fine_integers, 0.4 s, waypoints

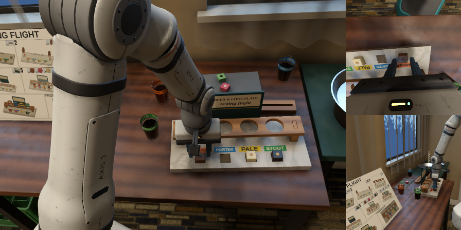R 437 -35 55, 0 0 -100, -45 89 0, 37. Base. Camera 31 -256 789, 52 37 -77, 47 -88 -10
43707,-3505,5549,7216,-30535,47,3657,0,0,0

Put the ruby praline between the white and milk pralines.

47151,780,10834,10776,-29430,-21,3836,24,0,0
